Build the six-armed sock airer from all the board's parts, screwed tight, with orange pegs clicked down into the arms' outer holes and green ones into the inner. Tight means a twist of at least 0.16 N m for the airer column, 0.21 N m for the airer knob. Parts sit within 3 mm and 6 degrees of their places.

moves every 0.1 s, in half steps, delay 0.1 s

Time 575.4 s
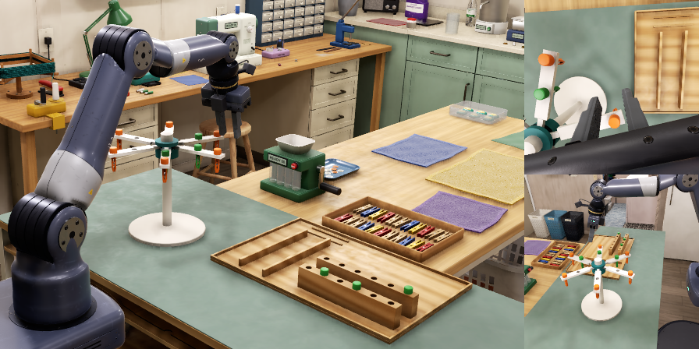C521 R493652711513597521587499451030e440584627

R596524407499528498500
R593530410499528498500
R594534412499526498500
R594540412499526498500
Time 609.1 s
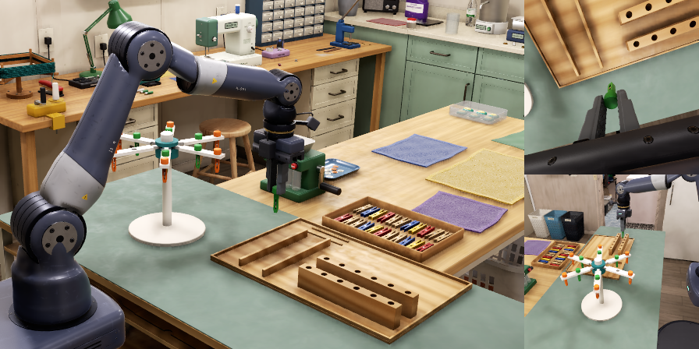C521 R510661659500600500576499435018e444577610

R395448563500474500500
R395450563500474500500
R395450563501474502500
R392454566501472502500
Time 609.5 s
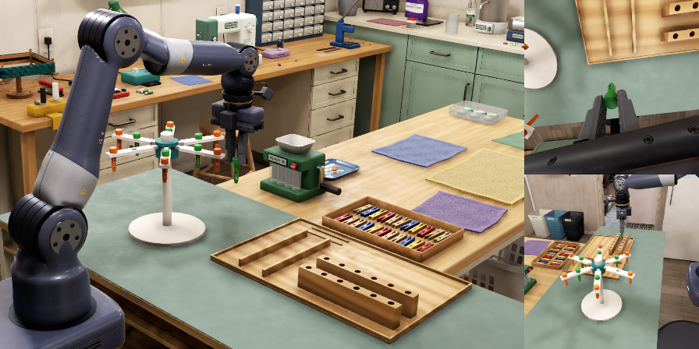C521 R490652671501600500586499450018e435574610

R394462565501474502500
R390468567501472502500
R388474568501472502500
R386484569500472500500
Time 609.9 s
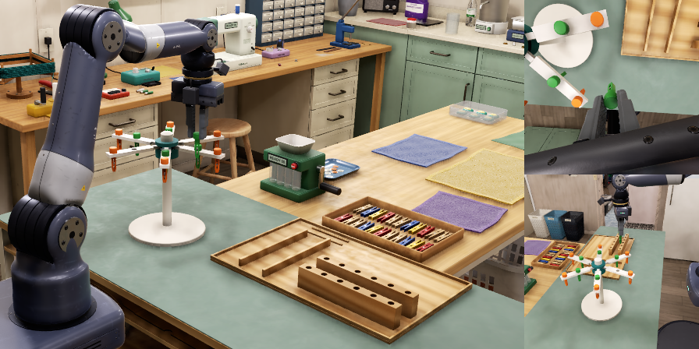C521 R467643686500600500595500469018e427573613

R390494567500474500500
R395502564501476502500
R404506558501478502490
R424508545501482502500
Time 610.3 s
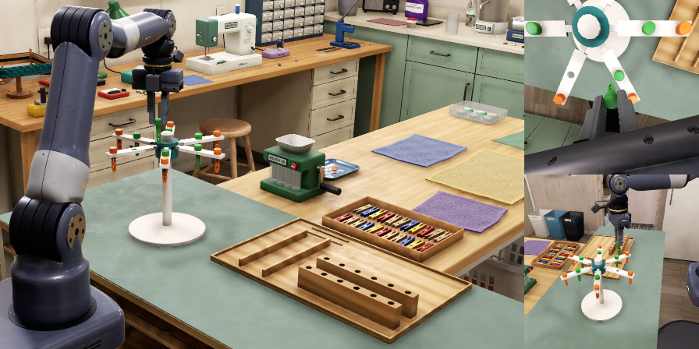C521 R440642703500600500600500490018e419576622

R445510533501486502500
R468514517501492502500
R482516508
R494510501502498499500
